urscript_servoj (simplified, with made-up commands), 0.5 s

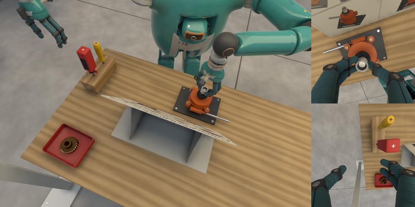R joints 117 129 -84 101 106 -106 -66, 279 -578 278, 1 0 -100, 44 90 1, 79, tips 0 -48 145, 12 48 146, -12 48 147. L joints 106 41 -72 105 -85 91 -48, 419 11 134, 0 1 -100, -71 -70 0, 19, tips 0 18 145, 12 -18 147, -12 -18 146. Torso joints 444. Base. Camera 822 -228 727, -50 5 -87, 4 100 3
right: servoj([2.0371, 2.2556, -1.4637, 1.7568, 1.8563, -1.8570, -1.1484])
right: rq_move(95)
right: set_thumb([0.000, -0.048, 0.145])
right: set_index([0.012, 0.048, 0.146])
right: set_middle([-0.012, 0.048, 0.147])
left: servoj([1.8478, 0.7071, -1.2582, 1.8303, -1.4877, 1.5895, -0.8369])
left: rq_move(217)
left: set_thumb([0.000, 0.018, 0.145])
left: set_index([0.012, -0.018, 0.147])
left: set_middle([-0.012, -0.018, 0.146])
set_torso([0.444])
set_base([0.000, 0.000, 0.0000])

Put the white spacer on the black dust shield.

right: rq_move(94)
right: set_thumb([0.000, -0.049, 0.145])
right: set_middle([-0.012, 0.048, 0.146])
left: servoj([1.8285, 0.7017, -1.2723, 1.8330, -1.5113, 1.5732, -0.8357])
left: rq_move(246)
left: set_thumb([0.000, 0.010, 0.143])
left: set_index([0.012, -0.012, 0.145])
left: set_middle([-0.012, -0.012, 0.145])
set_base([0.000, 0.000, 0.0001])
